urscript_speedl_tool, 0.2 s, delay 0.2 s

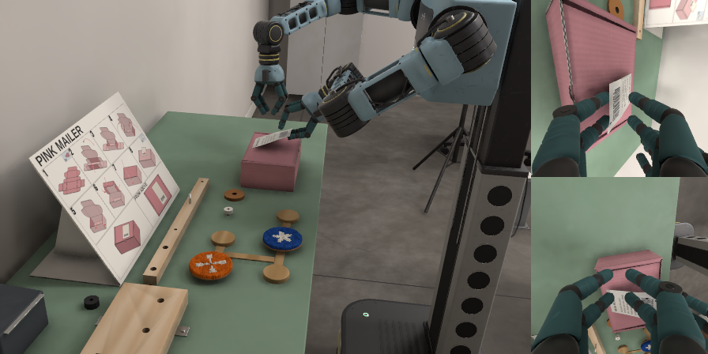R 32 518 1534, 6 99 -9, 96 -8 -26, 15, tips 19 -16 131, 19 15 131, -19 15 131, -19 -15 131. L 81 541 1434, -73 69 4, -68 -73 9, 22, tips 19 19 131, 19 -19 131, -19 -19 131, -19 19 131. Base. Camera 1432, 2 44 90, 100 -3 0

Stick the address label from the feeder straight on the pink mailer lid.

speedl(in_tool([-0.174, -0.008, 0.107, -0.25, 0.05, -0.09]), a=5) # right
rq_move(220) # right
set_thumb([0.000, 0.000, 0.000]) # right
set_index([0.000, 0.000, 0.000]) # right
set_middle([0.000, 0.000, 0.000]) # right
set_ring([0.000, 0.000, 0.000]) # right
speedl(in_tool([0.003, -0.007, 0.002, 0.00, 0.00, 0.00]), a=5) # left
rq_move(204) # left
set_thumb([0.000, 0.000, 0.000]) # left
set_index([0.000, 0.000, 0.000]) # left
set_middle([0.000, 0.000, 0.000]) # left
set_ring([0.000, 0.000, 0.000]) # left
set_base([0.000, 0.000, 0.00])
